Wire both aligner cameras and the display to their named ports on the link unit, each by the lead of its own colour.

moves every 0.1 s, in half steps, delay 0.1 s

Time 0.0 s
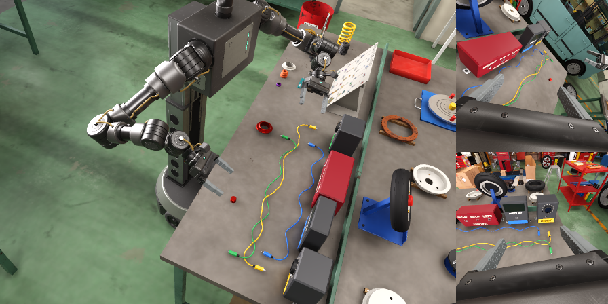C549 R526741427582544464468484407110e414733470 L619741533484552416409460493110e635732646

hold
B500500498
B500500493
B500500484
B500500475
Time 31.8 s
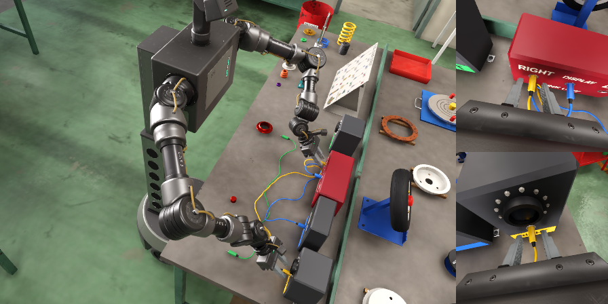C549 R583795374566570471460500408037e491707371 L641795506565570472460500408037e616711581

R408412521525518498500 L428426552478472521500e503490519
R401420512541530496500 L441434557467458531500e509458515
R403442497556542496500 L457458560460444542500e514428519
R409460489564552497500 L468478558461436546500e512422527
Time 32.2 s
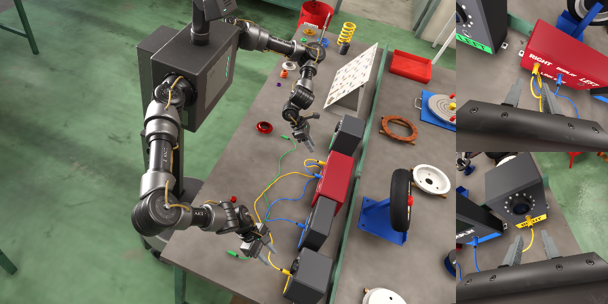C549 R566779378564573475450515415037e472696367 L627781515560575471478481404037e617708586

R417476486569560501500 L475492559462430549500e504448547
R425486487570564504500 L478496556463428550500e496474566
R437498495565570511500 L481500555466426549500e490488568
R452504501563574516500 L482500553469426547500e486490568
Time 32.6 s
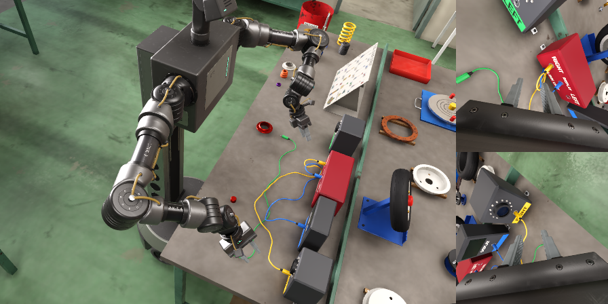C549 R549773376557581487424546455037e455691368 L622778526547584474531457415037e618697595

R467514510558576523500 L482504551473424547500e486488562
R477520514552580527500 L484508547478422547500
R487524520544580530500 L484510543485420546500
R492526525539582532500 L484514541491418546500
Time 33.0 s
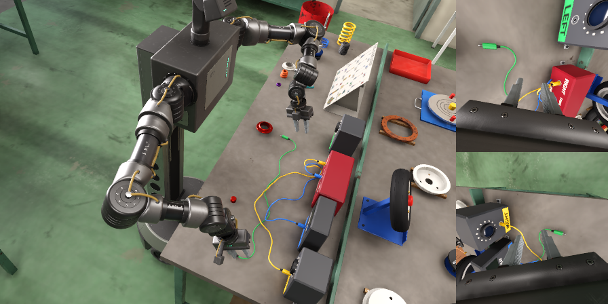C549 R541775377540591496410540518037e457690368 L618779537531592477580462454037e615695607

R496530529532584536500e593494492 L485516539498418545500
R500530530527584538500 L485518535503418543500
R503532529520586539500 L486522533511418540500e505496489
R502536531516586539500 L487526529516416538500e510488472
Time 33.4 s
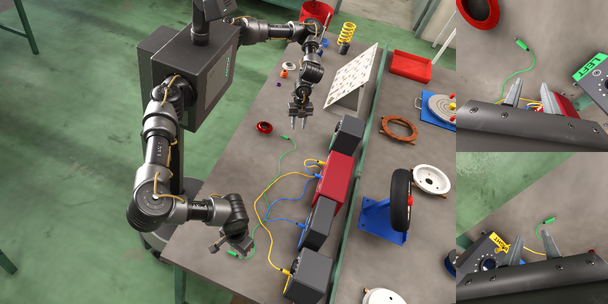C549 R540781383517598502431511572037e474689367 L615782545511598487599490508037e614695611

R504540532509586539500 L488530528522416536500e511494464
R504544532504584541500e604522521 L487534525525418533500e510496461
R502548531500582541500e606518528 L487544525529422528500e510508456
R503550529494576539500e599516532 L492550525531428524500e508524451
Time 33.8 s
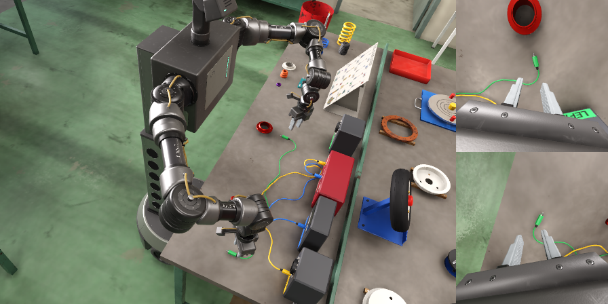C549 R541789389492599507483492598037e494692369 L612788550490599500578508562037e616694605

R503548523492564534500e584518532 L490554522529440519500e503534458
R501542518492546525500e566524529 L494548515522456514500e503522462
R500530511494528515500 L494532508513474506500e503510473
R498516506497514507500 L496518505507488503500
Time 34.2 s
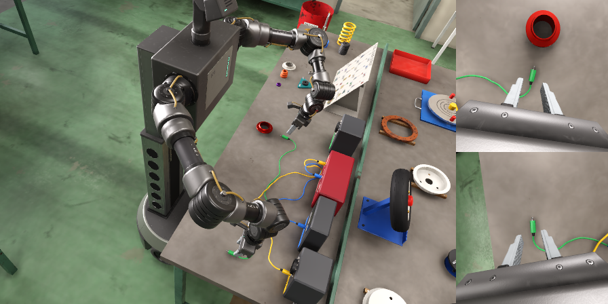C549 R541798394473596511529498596037e512696376 L610798554473596511545502589037e617699596

R497506501499506502500
L499504502500500500500
hold
hold
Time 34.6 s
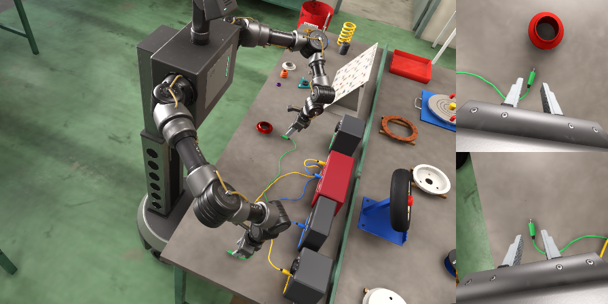C549 R541801395470595511536500593037e514698377 L610801555471595513540500592037e618700594

hold
R497514501500504500487 L498512499500506500487
R493530501500506500500 L496530500500510500500
R488548502502508501500 L493548501500512500500
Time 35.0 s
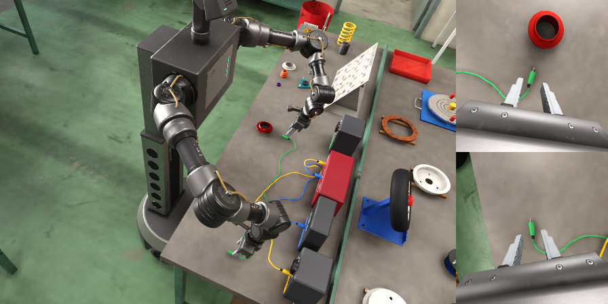C549 R541801395471595511536500593037e514698377 L610801555471595513541500591034e617700594

R490554502500506500500 L493552501500510500500
R492544503500504500500 L495542502
R497524501 L497524501
R498508499 L499510502
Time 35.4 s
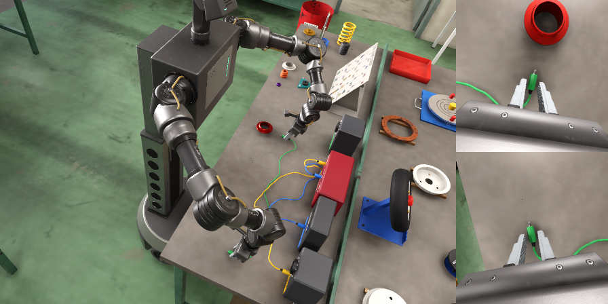C549 R539811395470595513540500591024e514705379 L609810555472595515547500588024e617706591

hold
hold
R500500500500500500476 L500500500500500500476
hold
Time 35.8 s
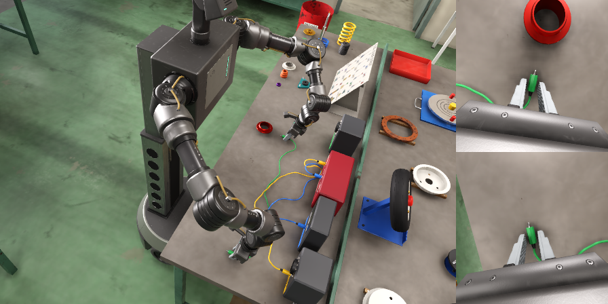C549 R539812395471595513540500591024e514706379 L609812555472595515547500588024e617707590

hold
hold
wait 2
R506490507502492496500 L504486500496506498500
R515476515504482491500 L511470500493514495500
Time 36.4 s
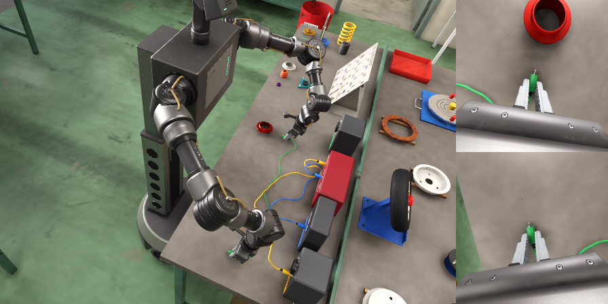C549 R539812395471595513540500591013e514706379 L609812555472595515547500588013e617707590

R531456529505464483500 L522446501487530490500
R543442542507446475500 L530430502482544486500e506434537
R553440553508434471500 L539426501477556482500
R555446554506430472500e513460501 L541434500478560480500
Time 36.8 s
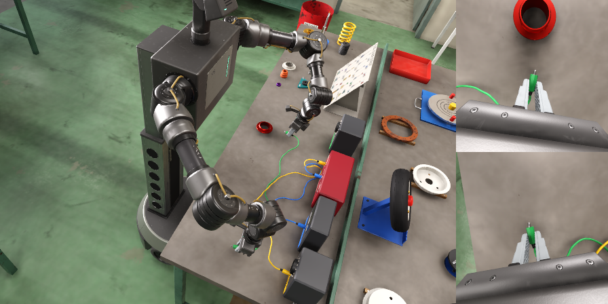C549 R544804400479597510518494598013e513700377 L613802555481597511563503578013e617699596

R559452556501426472500e525462508 L544444499482566477500
R559460556499426471500e529470513 L546456500485568474500
R561466557497424472500e532476516 L546464500488570473500
R559470556494424473500e532476516 L546468500490570472500
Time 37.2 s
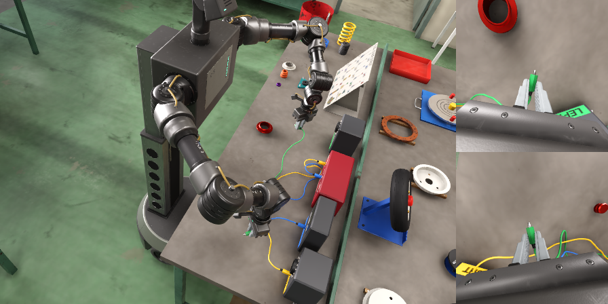C549 R556795411494600505467493594013e517693378 L621791555500600503590499543013e616689604

R558474558490424474500 L541478500495572472500
R558476558487424475500 L539484501499572471500
R562476559482424475500 L536488502504572471500
R562482559480426476500 L532494503506572470500e490498528
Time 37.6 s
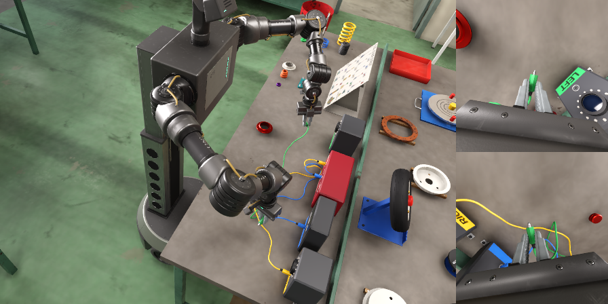C549 R567789423511599500424508564013e525689383 L630786555518598494598481495013e614685611

R559486560476428479500 L529502504508570471500e491500527
R560488563472426479500 L527504503513572471500e488516532
R560492563467428481500 L526508505517572470500e485530535
R558498567466430483500 L524512506520570469500e487528531
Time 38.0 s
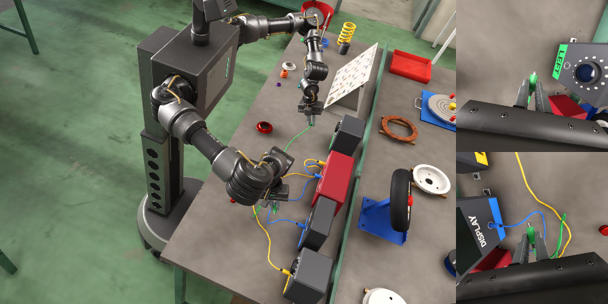C549 R580786435528596494405528515013e536688392 L636786556533593487578465449013e612686617

R559504569462432486500 L524516506522568470500e488522523
R559508569460434487500 L523516503522568468500e484528528
R561514572457438488500 L523516503525568467500e480534531
R559522571454440491500 L523518503528566466500
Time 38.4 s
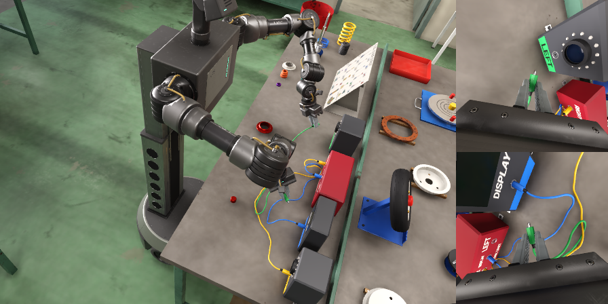C549 R592786449542590487414535462013e550688408 L641788557545588482537463415013e610691622

R562524573451442492500e562516625 L527518503529564467500
R563528571450444494500e547532618 L528522501532562466500e486536518
R563528560457452494500e527550590 L531524498529556469500e486538512
R563532547460460496500e512566564 L535526495528548471500
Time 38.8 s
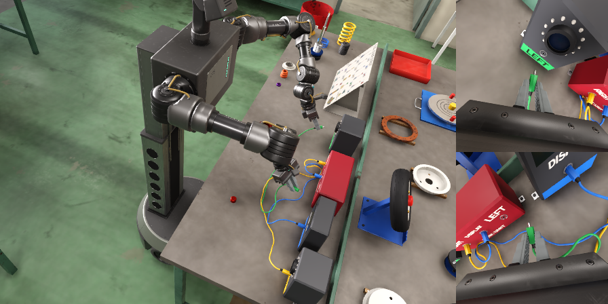C549 R604791463554582478440519423013e562692431 L646792557555580477490479403013e607697626

R556528526470472498500e503556538 L534520491521536476500
R547522512481482498500e498542519 L532516487515524485500e502520490
R530512500492490499500e497522503 L522510490508514492500e497520497
R516506498 L513504495e496518500
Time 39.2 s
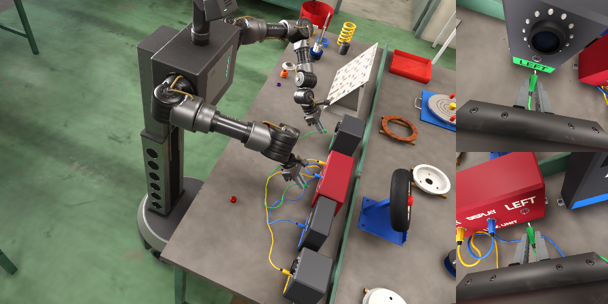C549 R616797470560575474459501409013e563703441 L653797556561575474462498407013e607703626

R506500496500500500500 Le497508503
R501500498
L498500499
hold
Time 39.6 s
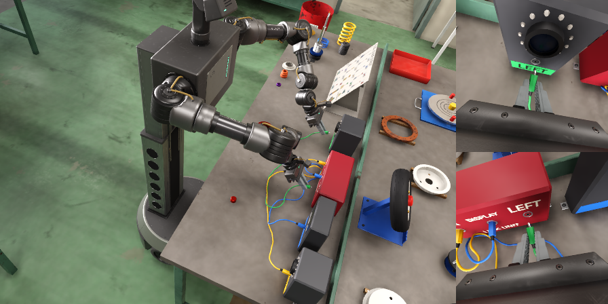C549 R618798470561575474460500408013e563704441 L655797556561575473460500408013e606705626

hold
R503502497509500524500 L503502497511500524500e525470463
R508504497521500548500 L508504497521500546500
R513500495525500554500 L514498497526498555500
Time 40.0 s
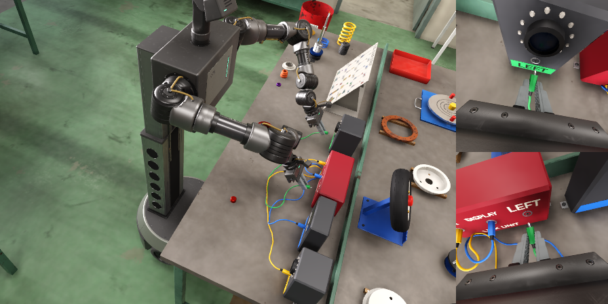C549 R618798470557578475460500408013e563704441 L654798555557578474460499409013e607703624

R509502493521500546500 L512502498524498550500
R511498496514500528500 L512498497515498530500
R512498497 L512496497
R512498497 L512498497
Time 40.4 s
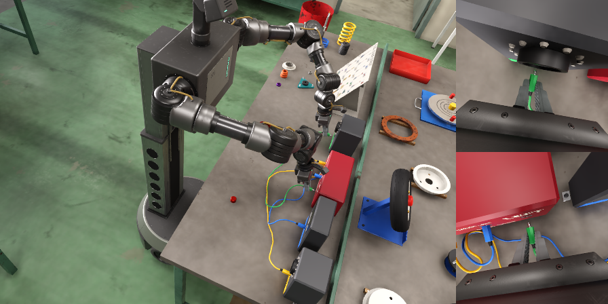C549 R620798468529595487460500408013e563700440 L657798554530595487460500408013e614697609

R513498495 L513498495500500500500
R516500494 L515500491
R517502492 L517500492
R516500494 L517500492
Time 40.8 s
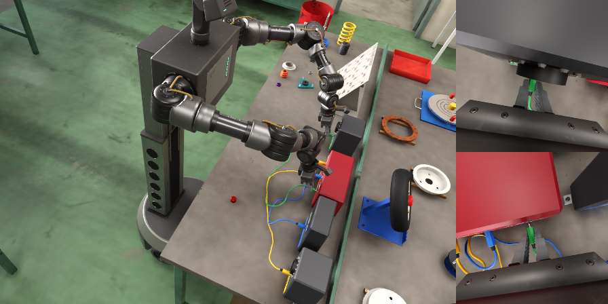C549 R623798468529595488460500408013e564701441 L660798554529595488461500408013e615697607

R517498492 L518498493
R522500490 L522500490e505496483
R527500488 L527500488
R529500489 L530500485
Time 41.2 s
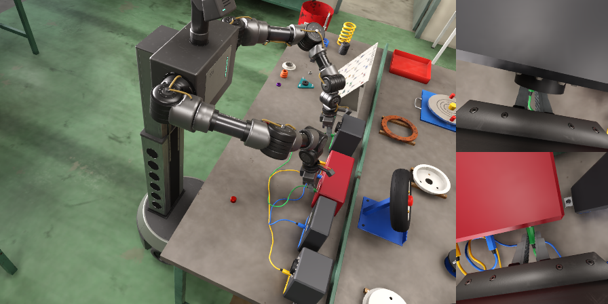C549 R624798467528595488460500408013e564702443 L661798553528595488460500408013e616697604

R530500487 L535498485
R532500487498500495500 L530500487
hold
hold
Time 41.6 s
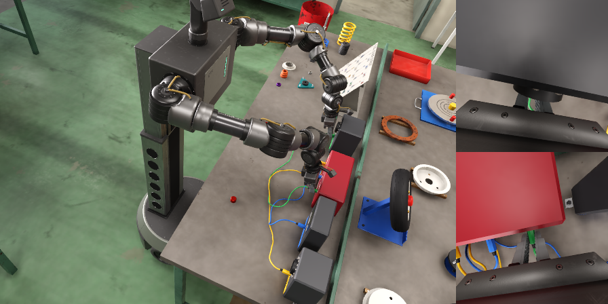C549 R625798467526596488460500408013e564702445 L662798553526596489460500408013e617697601

R521500492 L519500491
R511498496 L509500495
R503498499 L503500499
R497498501 L497498501
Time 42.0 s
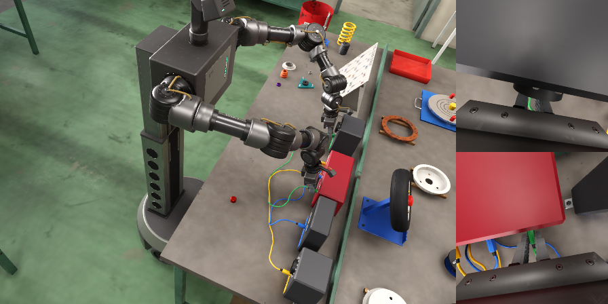C549 R625798467527596488460500408013e564702444 L662798553527596489460500408013e616696603

R497498501 L496498500
hold
hold
R498498499500500500513 L498498499500500500513
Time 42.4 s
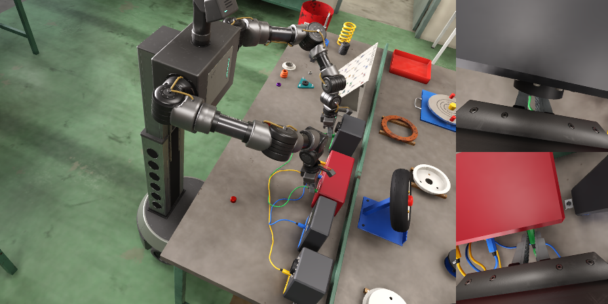C549 R625798467529595488460500408013e564701442 L662798553529595488461500408013e616696605

hold
hold
hold
R497498501500500500511 L497498501500500500511
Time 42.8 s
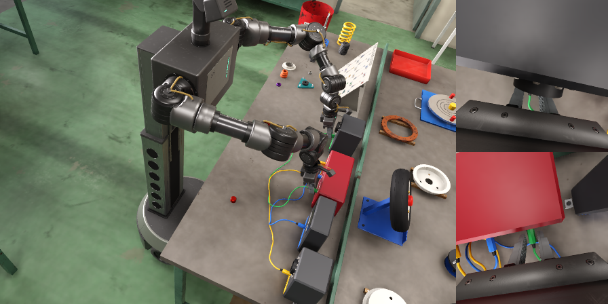C549 R625798467529595488460500408026e564701442 L662798553529595488461500408026e616696605

R495488502 L495488502
R488474503499500497500 L486472507498500499500
R468450508498500495500 L469448517497500497500
R445434516496500494500 L446430529496500494500
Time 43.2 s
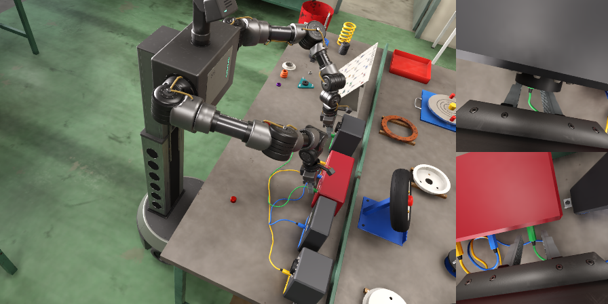C549 R624796467529595487460500408037e564699441 L661795553529595488461500408037e615695607

R431426518497500492500e494442465 L431422538496500489500
R423432521496500489500 L423428543496500489500
R417438521495500487500 L419436546495500487500
R415446520495500487500e502446505 L419444546495500487500
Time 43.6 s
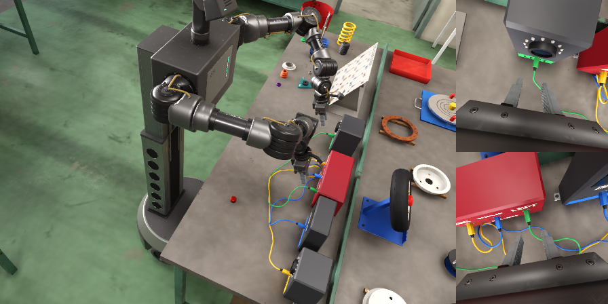C549 R612782470535593485460500408037e562689434 L648781560535592485461500408037e610687622

R420452518494500489500e506428531 L422450545495500487500
R427458517493500491500e507420549 L431456540496500489500
R447472512494502493500e506444546 L451470529496500494500
R467486505497502497500e503474528 L471484516497502497500
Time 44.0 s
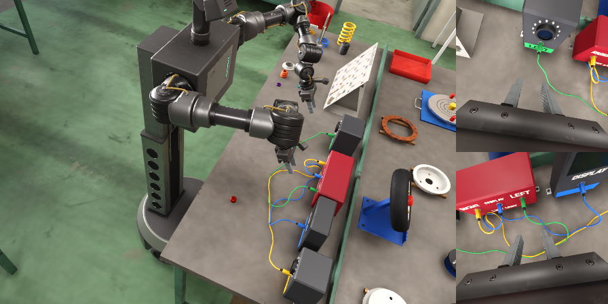C549 R596772474543588482461500408037e563676437 L633771569543588482461500408037e600684638

R487496501e502490512 L489496504
R497500497500500500500 L498500499500500500500
hold
hold
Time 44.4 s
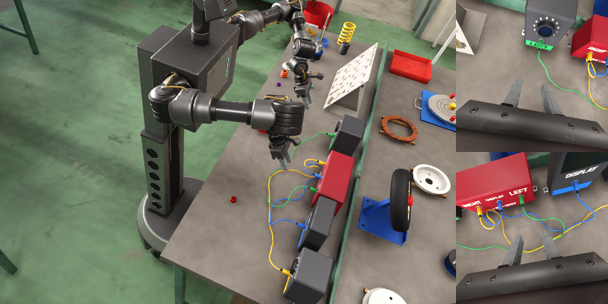C549 R592770475545587481460500408037e563672441 L629769571545587480460500408037e596684642

hold
hold
hold
hold
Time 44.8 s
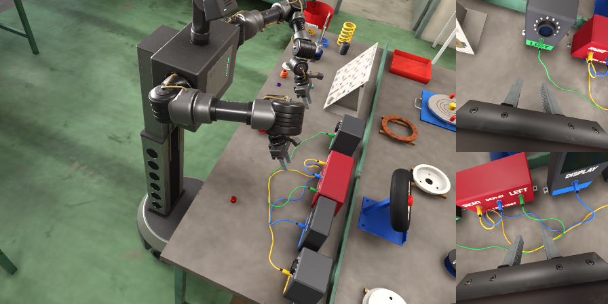C549 R592770475545587481460500408037e563672441 L629769571545587480460500408037e597684642

hold
hold
hold
hold
